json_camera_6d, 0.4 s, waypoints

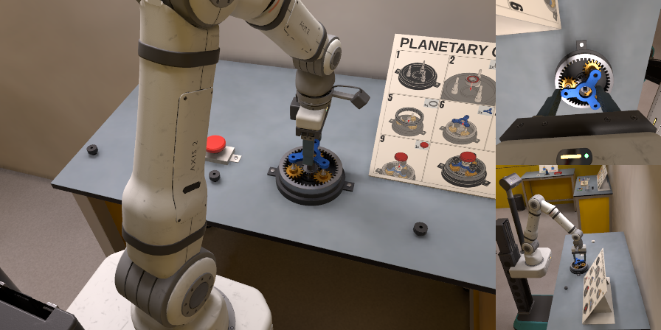R 136 -38 918, 7 71 70, -32 68 -66, 67. Camera 710, -7 -71 -70
{"arm": {"position": [0.136, -0.038, 0.918], "rotation": [0.944, 0.178, -0.276, -0.321, 0.681, -0.658], "gripper": 0.067}}

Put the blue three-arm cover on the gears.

{"arm": {"position": [0.137, -0.030, 0.926], "rotation": [0.944, 0.178, -0.276, -0.321, 0.681, -0.658], "gripper": 0.055}}
